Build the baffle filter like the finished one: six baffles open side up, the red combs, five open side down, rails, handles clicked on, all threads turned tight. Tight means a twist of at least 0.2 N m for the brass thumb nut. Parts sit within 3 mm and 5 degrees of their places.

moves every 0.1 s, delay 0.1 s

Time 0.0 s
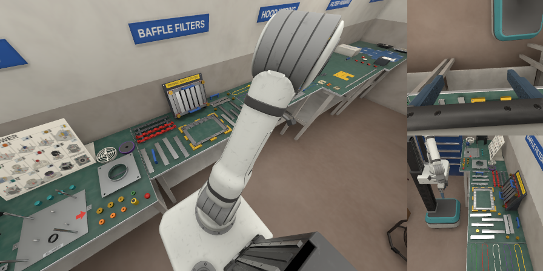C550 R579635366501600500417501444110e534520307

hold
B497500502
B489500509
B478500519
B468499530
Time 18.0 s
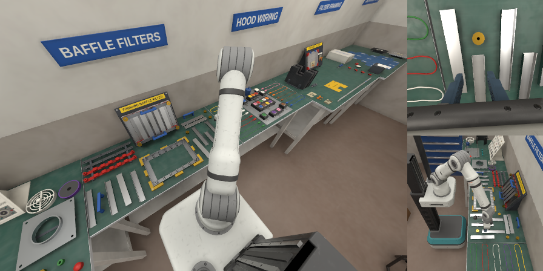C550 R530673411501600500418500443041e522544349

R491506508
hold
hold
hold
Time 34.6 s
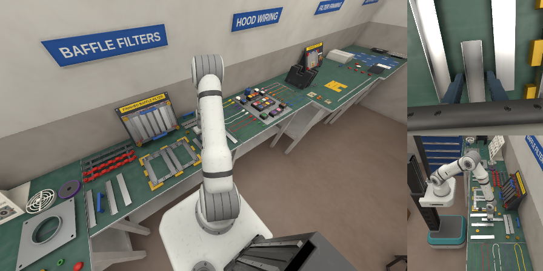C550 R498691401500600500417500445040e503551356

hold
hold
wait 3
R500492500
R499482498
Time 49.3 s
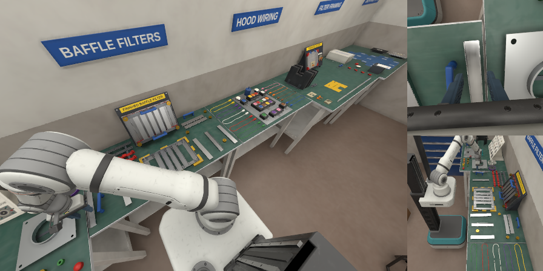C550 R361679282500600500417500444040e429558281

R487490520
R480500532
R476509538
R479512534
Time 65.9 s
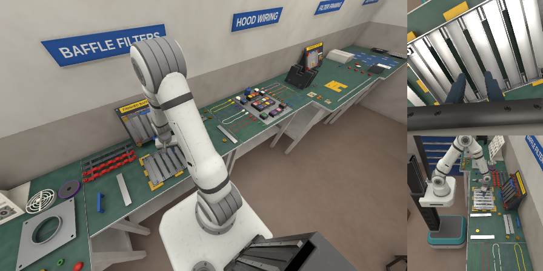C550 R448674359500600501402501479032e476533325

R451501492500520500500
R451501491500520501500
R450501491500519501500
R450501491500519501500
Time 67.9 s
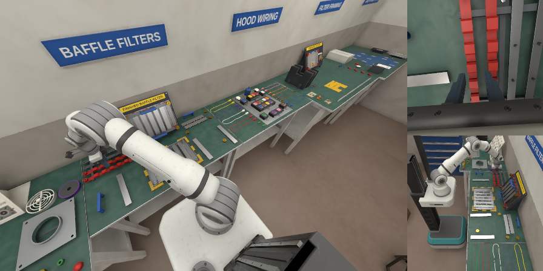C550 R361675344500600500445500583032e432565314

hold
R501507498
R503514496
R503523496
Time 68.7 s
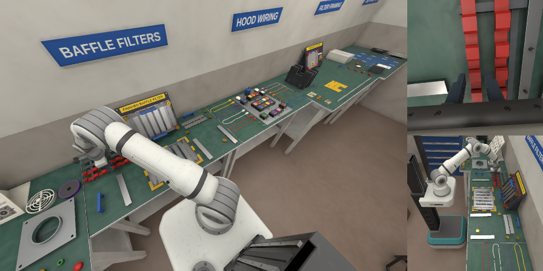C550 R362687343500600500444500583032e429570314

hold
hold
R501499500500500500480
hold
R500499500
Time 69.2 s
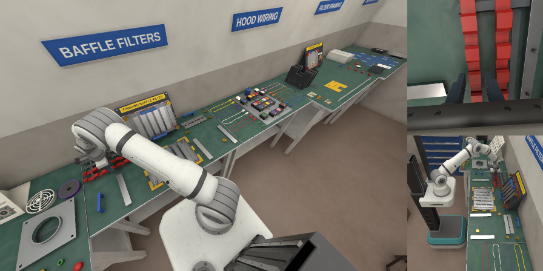C550 R362688343500600500444500583032e428571315

hold
hold
hold
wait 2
R500490500
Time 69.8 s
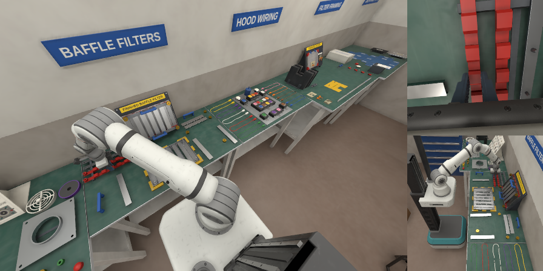C550 R362688343500600500444500583019e428571315

R504481501
R520477505
R538480510
R549485514
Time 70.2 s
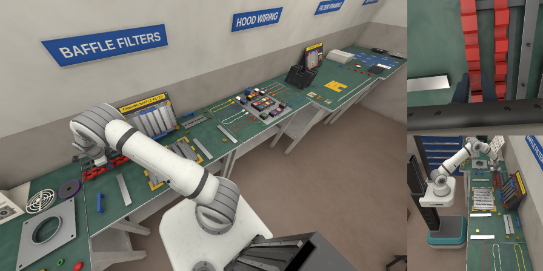C550 R365682344500600500444500583019e432565315

R553490515
R555492514
R555492514
R555492515
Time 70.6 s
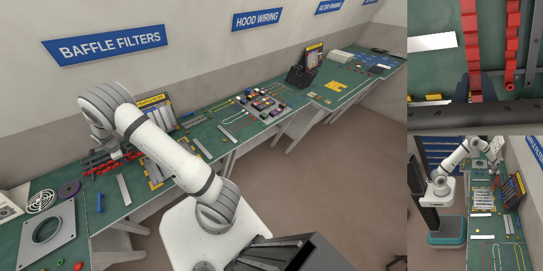C550 R387677350499600500444500583019e444552318

R554492515
R554492515
R552492514
R541494511
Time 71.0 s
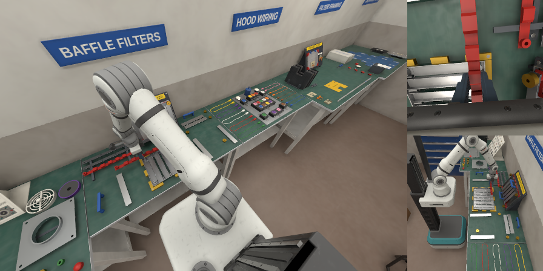C550 R410674356499600500444500583019e456542321

R527496507501500500500
R513498503
hold
hold
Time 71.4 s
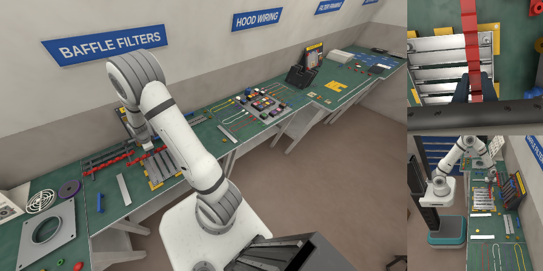C550 R423672359499600501444499583019e463538323

hold
hold
R504500505
R509501511
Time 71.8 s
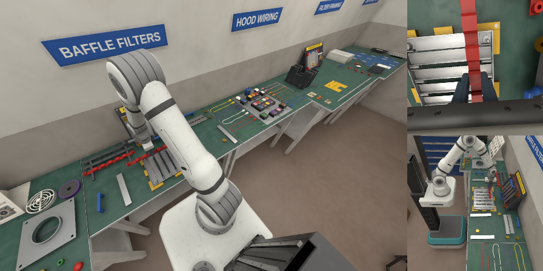C550 R423672359499600501444499583019e463538323

R516503521
R522505529
R524507533
R523509532
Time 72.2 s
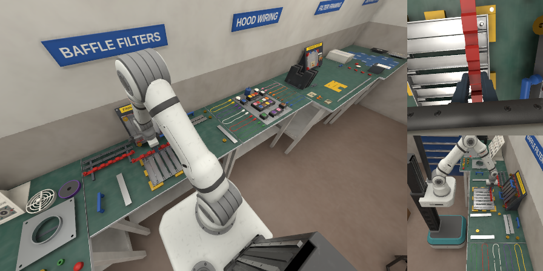C550 R429673367499600500444499583019e466539328

R515511520
R507512509
R501508502
hold
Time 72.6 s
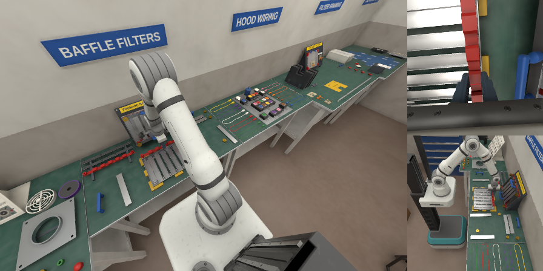C550 R436678376499600501444499583019e468543334

hold
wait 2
R500500500
R500502500
R500504500
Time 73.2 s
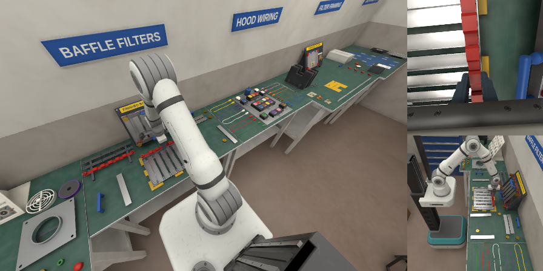C550 R436679376500600501444499583019e468543335

R500506500
R501506500
R501506500
R501505499
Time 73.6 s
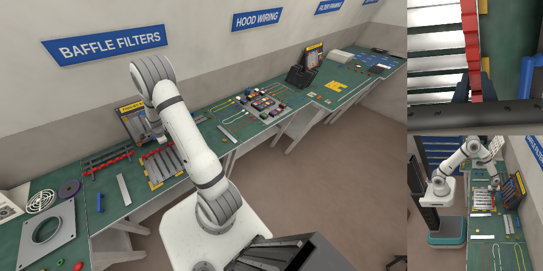C550 R436681376499600501444499583019e467545336

R500505499
R500505500
R500506501
R500506500
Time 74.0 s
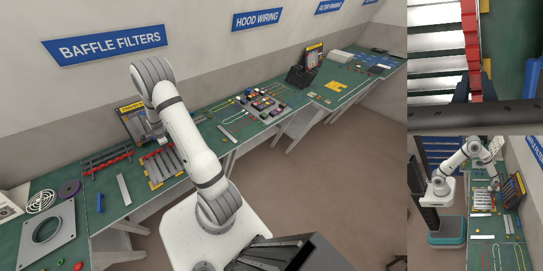C550 R436683376499600501444499583019e466546337

R500506499
R500505499
R500505500
R500505501
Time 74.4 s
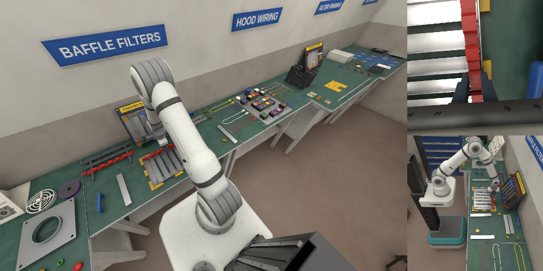C550 R436686376500600501444499583019e465548338

R500504500
hold
hold
R500500500
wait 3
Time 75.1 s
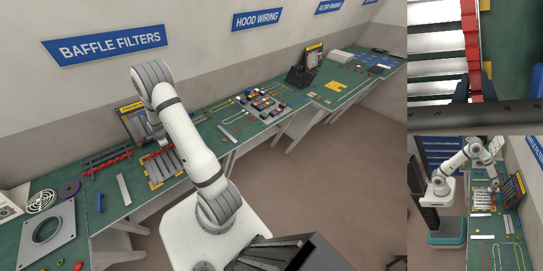C550 R436687376500600501444499583019e465549339

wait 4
R500500500500500500510
R500500500500500500506
hold
hold
R500499500
R500492500
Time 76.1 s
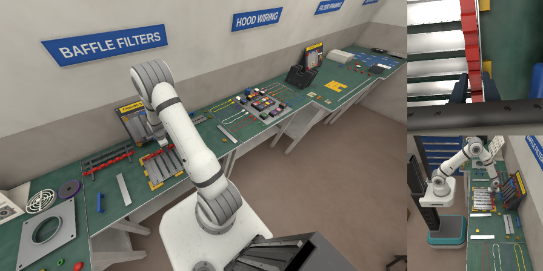C550 R436687377500600501444499583025e465549339

R500483499
R496469498
R489458496
R475460493
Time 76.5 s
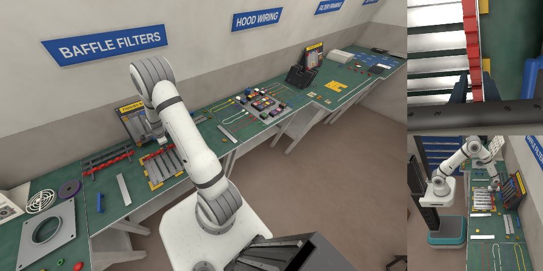C550 R435680376500600501444499583025e467544335

R461471488499500500507
R451486486
R448495485
R448500484
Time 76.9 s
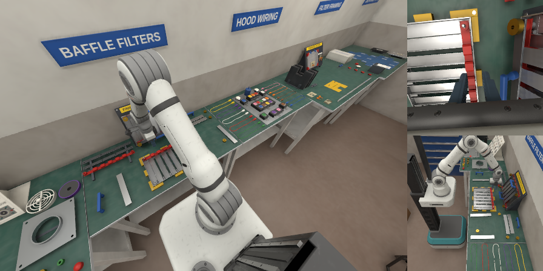C550 R421668372500600500444500583027e464540327

R448500484
R448501484500500500500
R447500485
R447500484
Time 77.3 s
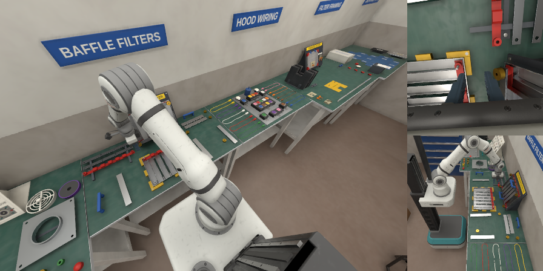C550 R398668365500600500445500583032e453546324

R448500484
R448500484
R448501485
R449507485
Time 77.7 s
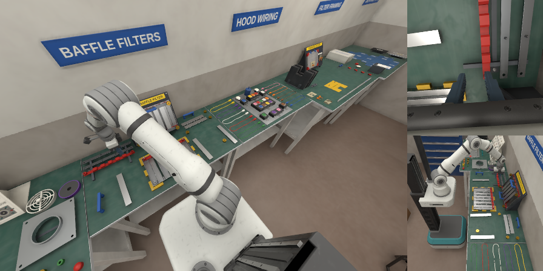C550 R379668360500600500445500583032e441556320

R453513486
R468517490
R484518495
R495512498
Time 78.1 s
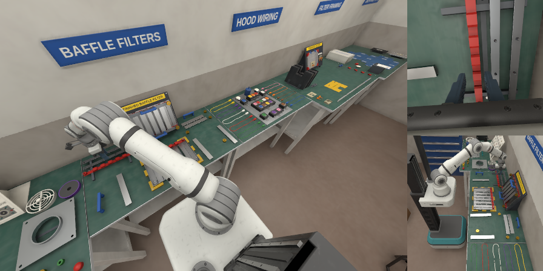C550 R358672353500600500445500583032e431569318

hold
hold
hold
hold
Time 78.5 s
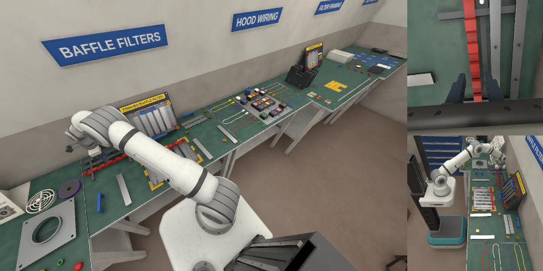C550 R356675353500600500445500583032e429572318

hold
R500506500
R500514500
R500523499
R500526499
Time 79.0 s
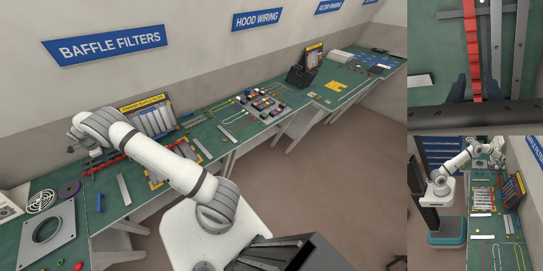C550 R356678353500600500445500583032e429574318

R500522500
R500515500
R500507500
hold
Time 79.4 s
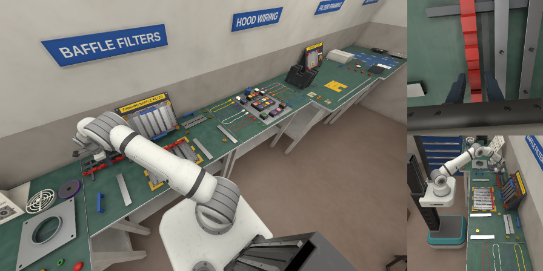C550 R356687353500600500445500583032e427579319

hold
R500499500500500500480
hold
hold
hold
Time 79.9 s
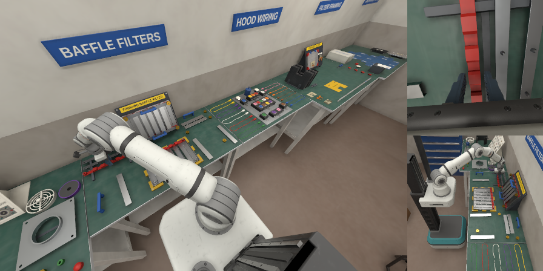C550 R356688353500600500445500583027e427579319

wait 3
R501500500500500500504
hold
R500500500
hold
hold
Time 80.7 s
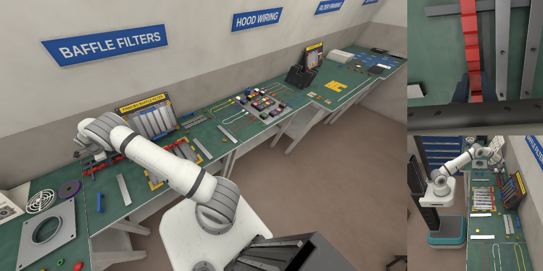C550 R356688353500600500445500583019e427579319

hold
R500490500
R500479500
R502463499
R506453498
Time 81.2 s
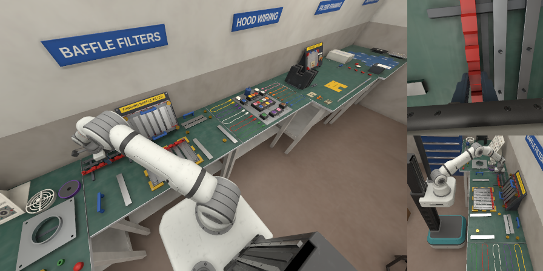C550 R356684353500600500445500583019e428577319

R520453496
R535463493
R547481490
R553496488
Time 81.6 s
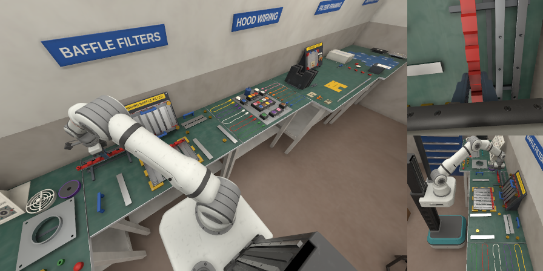C550 R364666351499600500445499583019e436560316

R555504488
R556505488
R556505488
R555506488
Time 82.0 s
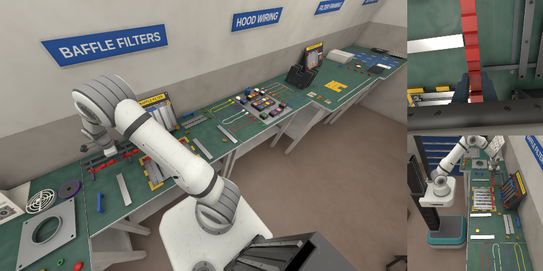C550 R386666346499600500444500583019e447545313

R555506488
R555506488
R556505488
R556505488
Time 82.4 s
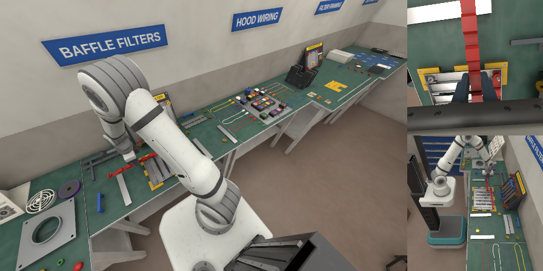C550 R410669341499600500444500583019e458536312

R555505488501500500500
R552505489
R541504491
R527503494
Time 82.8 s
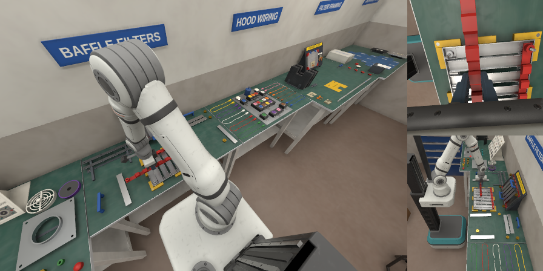C550 R433671336499600501444499583019e467530311

R513501497
hold
hold
hold
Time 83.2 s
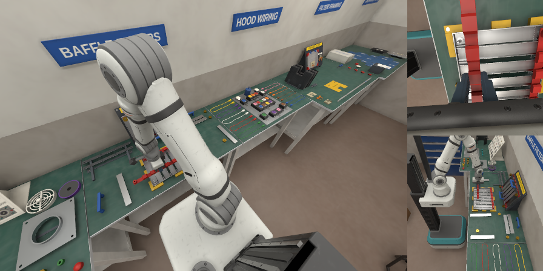C550 R440672334499600501444499583019e470528311

hold
R506501501
R513502503
R525503507
R535504509
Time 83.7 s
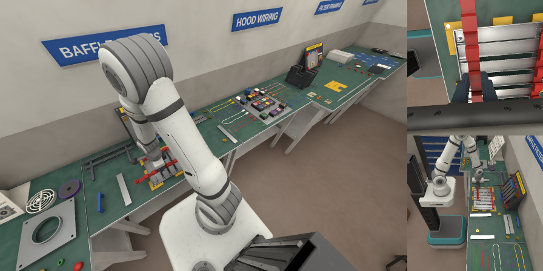C550 R443673335499600501444499583019e471528312

R539506510
R536509509
R523512506
R511513502
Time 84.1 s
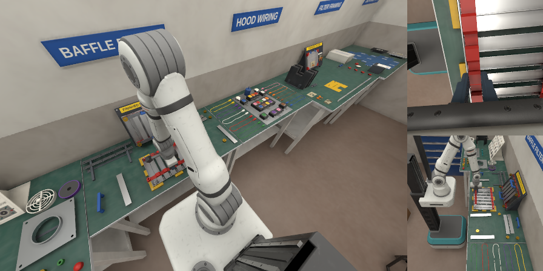C550 R456675338499600501444499583019e477528317

R503508500
hold
hold
R499500500
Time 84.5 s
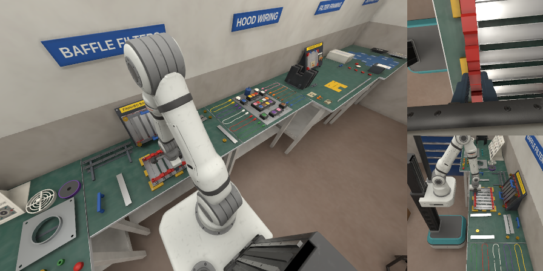C550 R460679339499600501444499583019e476530321

R499502501
R500505500
R500506500
R500505500
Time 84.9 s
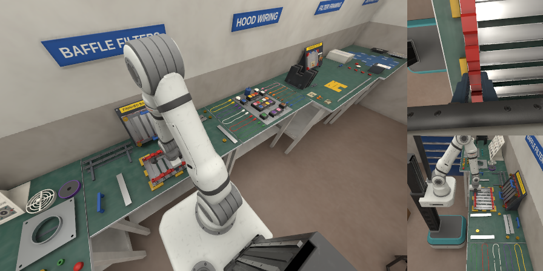C550 R460680339499600501444499583019e475531322

R500505500
R500506500
R500506500
R500505500
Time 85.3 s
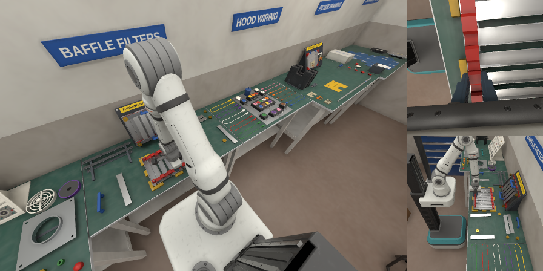C550 R460683339499600501444499583019e473533324

R500505500
R500506500
R500506500
R500505500
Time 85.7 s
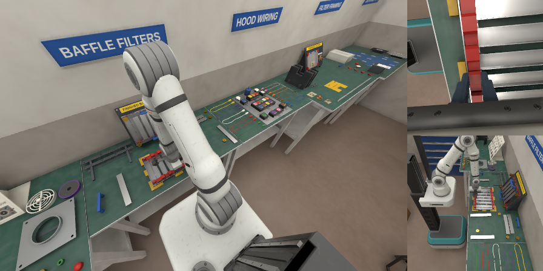C550 R460685339499600501444499583019e471535326

R501505500
R501505500
R500504500
hold
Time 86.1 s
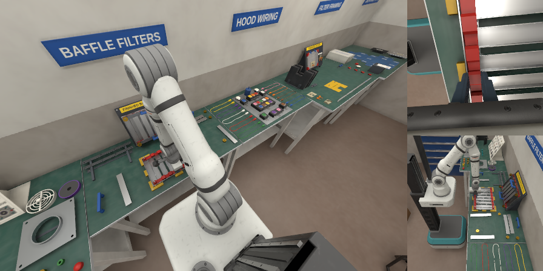C550 R460687339499600501444499583019e470537328

R500500500
hold
hold
hold
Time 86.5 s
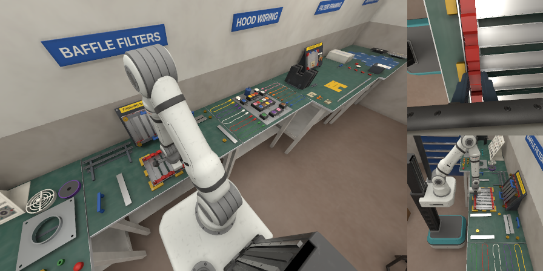C550 R460687339499600501444499583019e470537328

hold
hold
R500500500500500500510
R500500500500500500506
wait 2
R500495500
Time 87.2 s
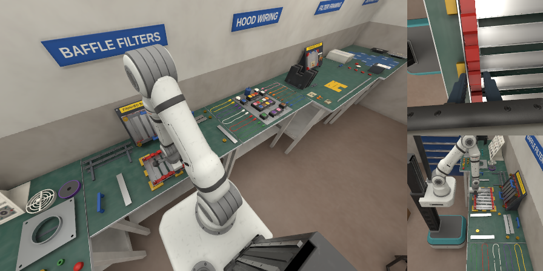C550 R460688339499600501444499583025e470537328

R500486500
R503479502500497500500
R509476506500491500500
R514481510500485500500
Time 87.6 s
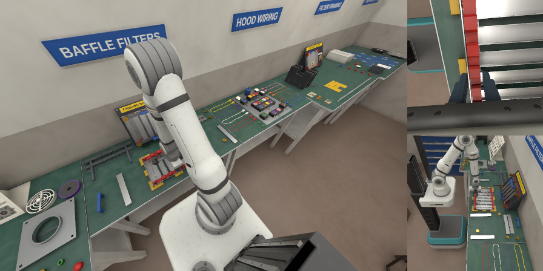C550 R461681340499600501442499581025e474533324

R517490512500482500500
R518497513500481500515
R519500514500480500500
R519500513500480499500
